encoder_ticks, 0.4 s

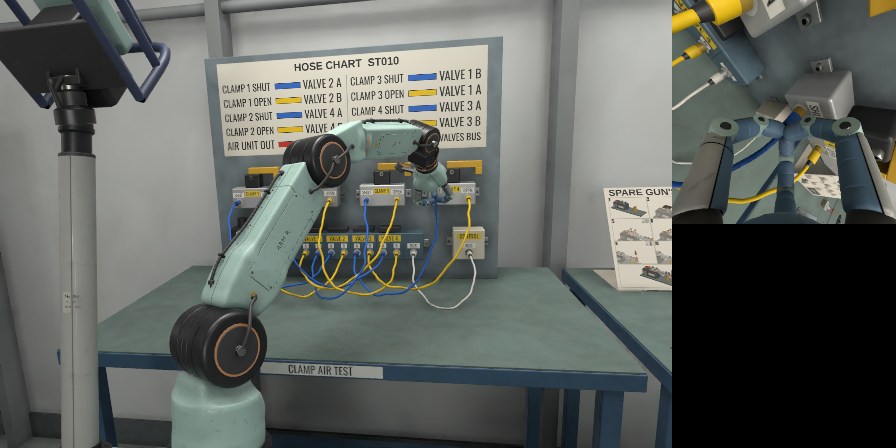R joints 37 29 52 27 49 17, 642 -377 257, 67 -18 -72, 30 -82 48, 1, tips 0 -8 133, 7 4 128, -7 7 134. Torso joints 151. Base. Camera -699 -310 463, 97 16 -19, 15 -99 -4
2469,2381,2643,2350,2608,2238,1,0,-8,133,7,4,128,-7,7,134,151,0,0,2048

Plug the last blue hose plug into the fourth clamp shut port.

2472,2370,2662,2356,2603,2229,21,0,-19,133,16,9,133,-17,9,133,151,0,0,2048
